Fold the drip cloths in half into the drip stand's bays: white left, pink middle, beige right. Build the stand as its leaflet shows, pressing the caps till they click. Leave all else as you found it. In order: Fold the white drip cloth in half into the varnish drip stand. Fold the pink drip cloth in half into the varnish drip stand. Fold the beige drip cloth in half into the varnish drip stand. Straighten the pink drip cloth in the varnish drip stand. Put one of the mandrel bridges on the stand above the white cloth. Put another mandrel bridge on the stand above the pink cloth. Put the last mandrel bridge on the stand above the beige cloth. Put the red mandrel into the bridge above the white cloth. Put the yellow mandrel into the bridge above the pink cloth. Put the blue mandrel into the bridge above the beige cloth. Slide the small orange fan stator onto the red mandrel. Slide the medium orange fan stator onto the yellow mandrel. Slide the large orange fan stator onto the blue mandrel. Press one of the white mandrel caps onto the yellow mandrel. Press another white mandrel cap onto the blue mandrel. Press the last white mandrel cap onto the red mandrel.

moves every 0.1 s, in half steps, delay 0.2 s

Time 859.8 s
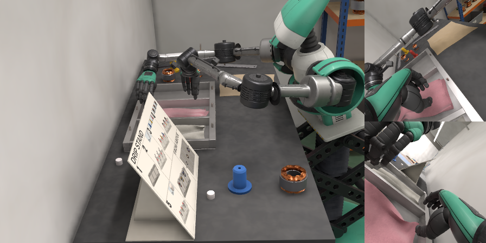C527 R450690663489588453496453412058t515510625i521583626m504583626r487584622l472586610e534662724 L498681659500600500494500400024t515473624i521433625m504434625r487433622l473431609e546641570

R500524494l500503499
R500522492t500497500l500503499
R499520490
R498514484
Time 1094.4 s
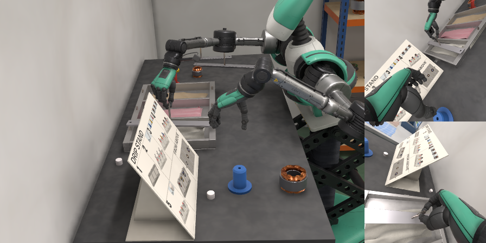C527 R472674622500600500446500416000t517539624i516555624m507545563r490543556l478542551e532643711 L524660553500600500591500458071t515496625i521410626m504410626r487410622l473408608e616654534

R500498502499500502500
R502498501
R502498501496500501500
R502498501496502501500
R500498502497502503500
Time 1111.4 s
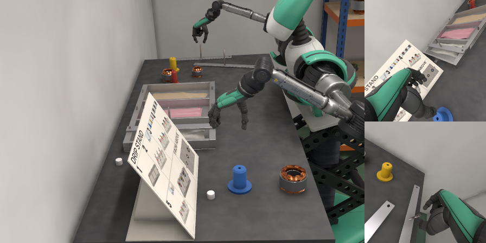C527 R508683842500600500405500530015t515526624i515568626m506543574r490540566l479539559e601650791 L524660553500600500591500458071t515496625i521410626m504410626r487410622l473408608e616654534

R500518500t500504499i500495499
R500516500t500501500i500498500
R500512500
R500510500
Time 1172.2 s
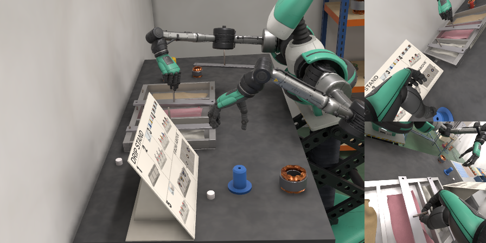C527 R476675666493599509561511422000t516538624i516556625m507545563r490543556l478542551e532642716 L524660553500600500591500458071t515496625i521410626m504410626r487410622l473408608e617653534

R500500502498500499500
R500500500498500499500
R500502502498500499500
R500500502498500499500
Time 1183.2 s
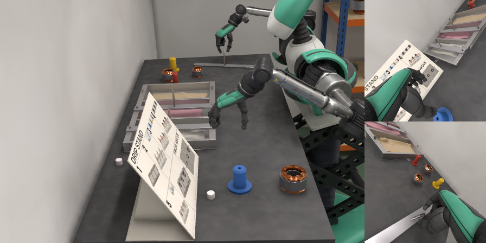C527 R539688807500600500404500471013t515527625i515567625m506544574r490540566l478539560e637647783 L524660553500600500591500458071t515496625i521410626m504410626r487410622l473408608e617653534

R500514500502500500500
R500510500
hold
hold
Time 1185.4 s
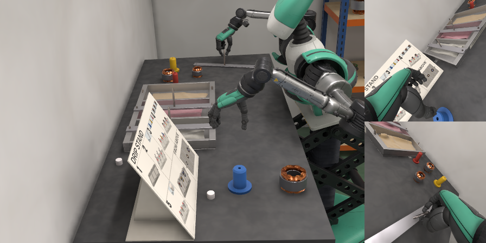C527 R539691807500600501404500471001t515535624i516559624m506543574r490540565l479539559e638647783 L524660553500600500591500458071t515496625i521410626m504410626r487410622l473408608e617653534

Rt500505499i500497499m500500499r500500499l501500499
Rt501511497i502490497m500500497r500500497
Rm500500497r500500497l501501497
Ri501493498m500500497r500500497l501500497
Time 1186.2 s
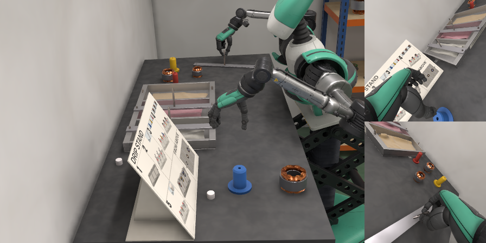C527 R539691807500600501404500471000t516538624i517556624m506544568r490540561l479539555e638647783 L524660553500600500591500458071t515496625i521410626m504410626r487410622l473408608e617653534

Rm500500497r500501498l500501498
hold
Rm500501498r500501498l500501499
hold
hold
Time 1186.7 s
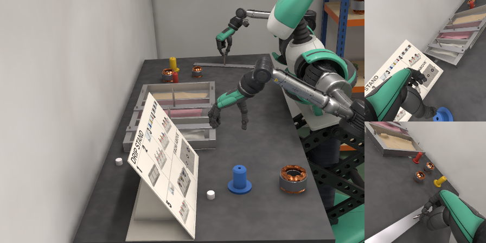C527 R539691807500600501404500471000t516538624i517556624m506545564r490541557l478541552e638647783 L524660553500600500591500458071t515496625i521410626m504410626r487410622l473408608e617653534

Rm500501499r499501499l500501499
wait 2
R500498502
hold
R500494500
R500488500
R500484500
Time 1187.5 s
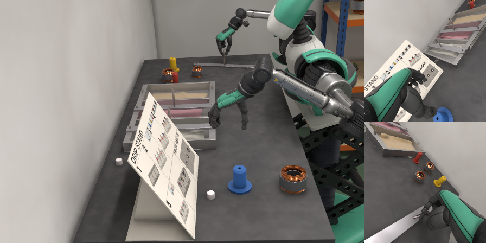C527 R539691807500600500404500471000t516538624i517556624m506546563r490542556l478542551e638647783 L524660553500600500591500458071t515496625i521410626m504410626r487410622l473408608e617653534

R500480500
R500478500
R501476498
R501476498
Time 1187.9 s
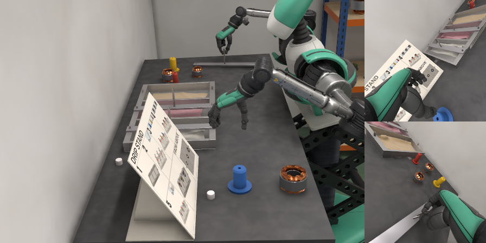C527 R539688807500600500404500471000t515538624i517556624m506546563r490542556l478542551e637647783 L524660553500600500591500458071t515496625i521410626m504410626r487410622l473408608e617653534

R500478500
R500482500
R500486500
hold
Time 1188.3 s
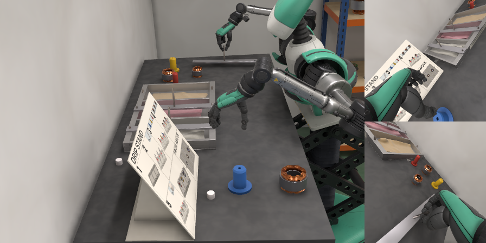C527 R539684807500600501404500471000t515538624i517556624m506546563r490542556l478542551e637647783 L524660553500600500591500458071t515496625i521410626m504410626r487410622l473408608e617653534

R500494500
hold
hold
hold
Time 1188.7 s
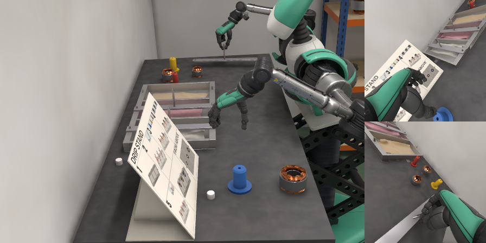C527 R539682807500600500404500471000t515538624i517556624m506546563r490542556l478542551e637646783 L524660553500600500591500458071t515496625i521410626m504410626r487410622l473408608e617653534

hold
hold
hold
hold
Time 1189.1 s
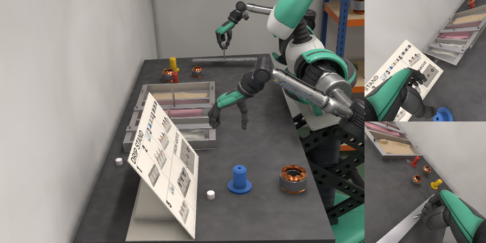C527 R539682807500600500404500471000t515538624i517556624m506546563r490542556l478542551e637646783 L524660553500600500591500458071t515496625i521410626m504410626r487410622l473408608e617653534

hold
Rt503509497r500501500
hold
hold
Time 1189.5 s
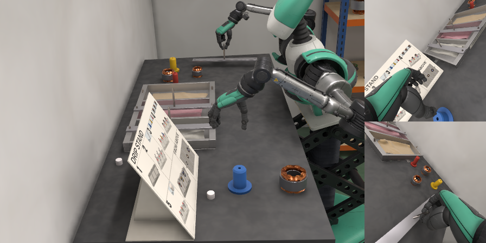C527 R539682807500600500404500471000t515538624i517556624m506546563r490542556l478542551e637646783 L524660553500600500591500458071t515496625i521410626m504410626r487410622l473408608e617653534

hold
hold
hold
R501496498
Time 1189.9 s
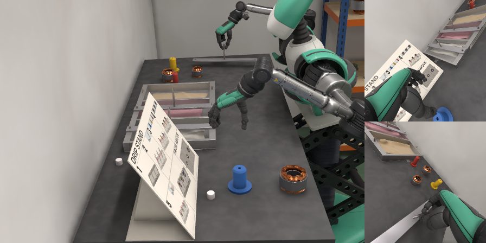C527 R539682807500600500404500471000t517538624i517556624m506546563r490543556l478542551e637646783 L524660553500600500591500458071t515496625i521410626m504410626r487410622l473408608e617653534

R501494496
Rt498506498
R499496496t497496502i498505503m500498512r500498510l501497509
R499496494t498499502i499503503
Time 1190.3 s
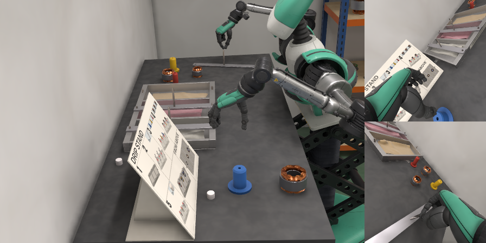C527 R539682807500600501404500471000t518542623i517553623m506545563r490543556l478542551e637646783 L524660553500600500591500458071t515496625i521410626m504410626r487410622l473408608e617653534

Rt499501501i500500501
Rt500504500i501495500r500500502
Rt500501499i500497499
Rt500499499i500499499
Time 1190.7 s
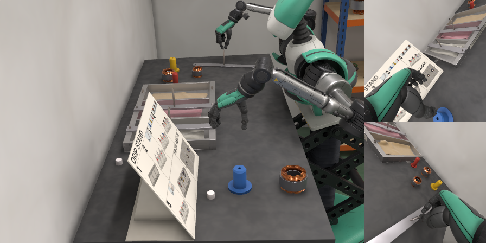C527 R539681806500600501404500471000t515541624i516555626m506543574r490541566l479539560e637646783 L524660553500600500591500458071t515496625i521410626m504410626r487410622l473408608e617653534

Rt500496500i500503500
Rt500493500i499506500
hold
hold
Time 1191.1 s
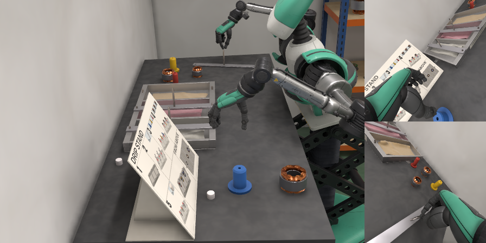C527 R539681806500600501404500471000t515540624i516555625m506543574r490541566l479539560e637646783 L524660553500600500591500458071t515496625i521410626m504410626r487410622l473408608e617653534

hold
R497500503t500494500i499506500
R494500508t500498500i500502500
R496500507t500495500i500506500
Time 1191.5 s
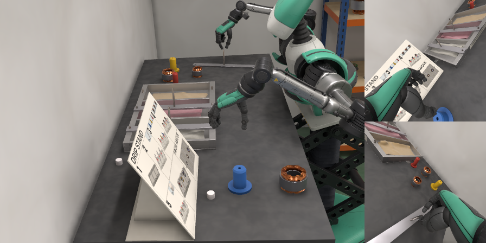C527 R539681806500600500404500471003t515534624i516560625m507544575r490541566l479539560e637646783 L524660553500600500591500458071t515496625i521410626m504410626r487410622l473408608e617653534

R499502504i500504500
R500506502
R500510500
R500514500
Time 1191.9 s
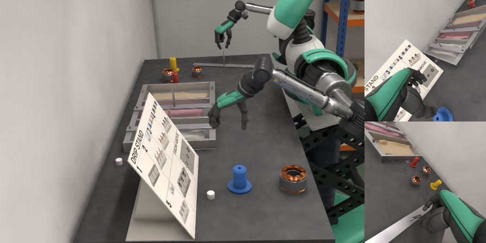C527 R538682807500600500404500471011t515528624i516566625m507544575r490541566l479539560e636646784 L524660553500600500591500458071t515496625i521410626m504410626r487410622l473408608e617653534

R500518500
R500522500
R500522500
R500520500
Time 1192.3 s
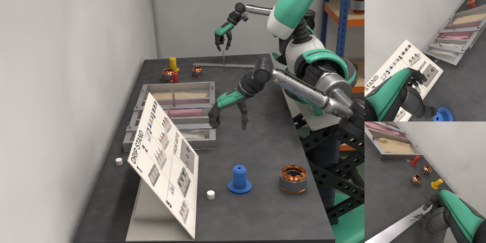C527 R538685807500600500404500471012t515528624i515566625m507544575r490541566l479539560e636647784 L524660553500600500591500458071t515496625i521410626m504410626r487410622l473408608e617653534

R502520500
R500516500
R500510500
R500506500
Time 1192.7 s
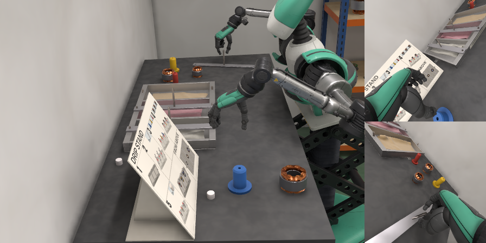C527 R538689807500600500404500471012t515528624i515566625m507544575r490541566l479539560e637647784 L524660553500600500591500458071t515496625i521410626m504410626r487410622l473408608e617653534

hold
hold
hold
R500498502
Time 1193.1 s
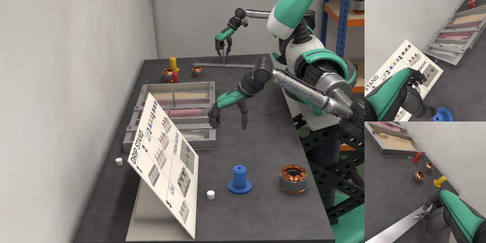C527 R538691807500600500404500471012t515528624i515566625m507544575r490541566l479539560e637647783 L524660553500600500591500458071t515496625i521410626m504410626r487410622l473408608e617653534

Rt500505499i500495499m500500499r500500499l500500499
R500500502t500501500i500499500r500499500l500501500
R500500502i500499500
Rt500504499i500496499m500500499r500500499l500500499
Rt500499500i500501500m500500501r500500501l501500500
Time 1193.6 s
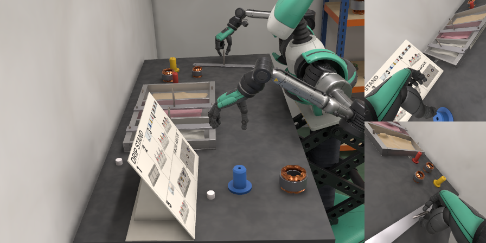C527 R538691808500600500404500471009t515530624i516564625m507544574r490540566l478540560e637647784 L524660553500600500591500458071t515496625i521410626m504410626r487410622l473408608e617653534

Rt500503500i500497500m499500500r500501500l501500499
Rt501506499i501493499m500500497r500501498l500500498
Rt501510498i501490497r500500497l500500497
Rt499497501i499503501m500500502r500500501l500500501
Rt500498501i500501501m500500502r500500502
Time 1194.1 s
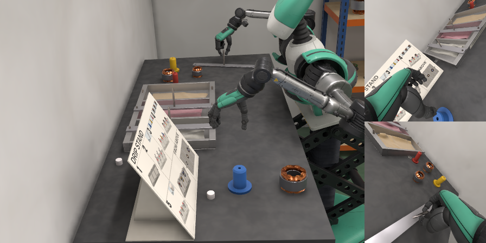C527 R538691808500600500404500471000t516536623i516557624m506544571r490541564l479539557e637647784 L524660553500600500591500458071t515496625i521410626m504410626r487410622l473408608e617653534

Rt500503499i501496499m500500499r500500499l501500500
Rt501510497i502489496m500500497r500500497l501500497
Rt499499501i499503501m500500502r500500501l500500501
Rt500499501i500501501m500500503r500500502l500500502
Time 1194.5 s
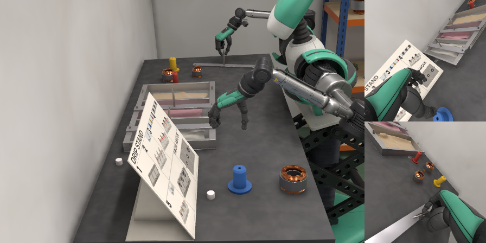C527 R538691808500600501404500471000t516537623i517557624m507544571r490540563l479539557e637647784 L524660553500600500591500458071t515496625i521410626m504410626r487410622l473408608e617653534

R500498500t500504499i500496499m500500499r500501500l500501500
Rt501509497i501490497r500500497l501500497
Rt500497501i500502501m500500501r500500501l500499501
Rt500501500i500499500m500500502l500499502
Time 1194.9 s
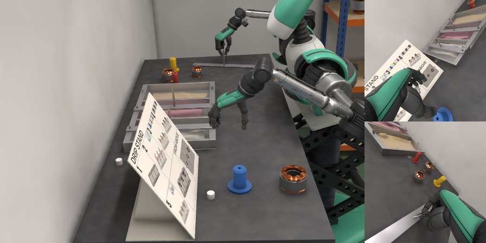C527 R538691808500600500404500471000t515537623i516557624m507543572r490541564l479540558e637647784 L524660553500600500591500458071t515496625i521410626m504410626r487410622l473408608e617653534

Rt501506498i501495498m500500499r500500499l500501500
Rt501511497i502490496m500500497l501500497
Rm500500497r500500497l501500497
Rm500500497r500500497l501500498
Rm500500497r500500497l500500498
Rm500500497r500500497l500500498
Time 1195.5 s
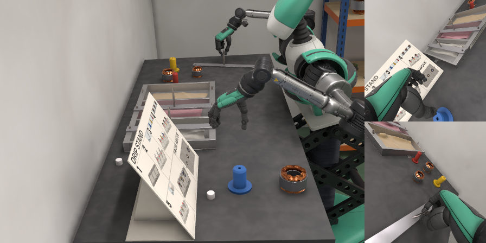C527 R538691808500600500404500471000t515538623i517556624m507543570r490540563l479539556e637647784 L524660553500600500591500458071t515496625i521410626m504410626r487410622l473408608e617653534

Rm500500497r500500497l500500498
hold
Rm500500497r500501498l500501498
hold
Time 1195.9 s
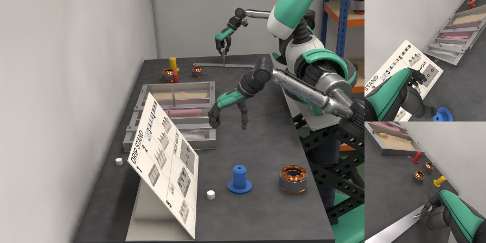C527 R538691808500600500404500471000t515538623i517556624m507544566r490540559l479539553e637647784 L524660553500600500591500458071t515496625i521410626m504410626r487410622l473408608e617653534

hold
Rm500501499r499501499l500501499
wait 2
Rm500501499r500502499l500501500
R500498500
R500496500
R500492500
R500488500
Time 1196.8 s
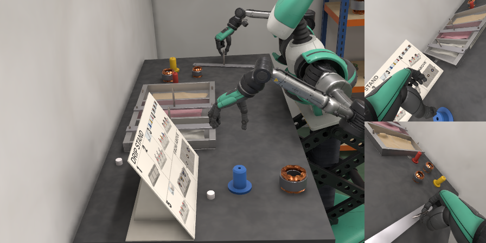C527 R538691808500600500404500471000t515538623i517556624m507545563r490543556l478542551e636647784 L524660553500600500591500458071t515496625i521410626m504410626r487410622l473408608e617653534

R502486500
R501488498
R500490500
R500490500
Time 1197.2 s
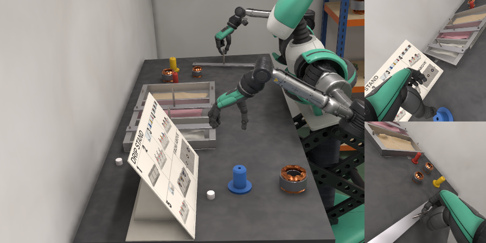C527 R538689808500600500404500471000t515538624i517556624m507546562r490543556l478542551e637647784 L524660553500600500591500458071t515496625i521410626m504410626r487410622l473408608e617653534

hold
Rt502509497
hold
hold
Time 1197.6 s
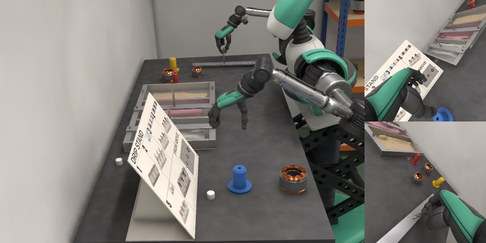C527 R538688808500600500404500471000t515538624i517556624m507546562r490543556l478542551e636647784 L524660553500600500591500458071t515496625i521410626m504410626r487410622l473408608e617653534

hold
hold
hold
hold
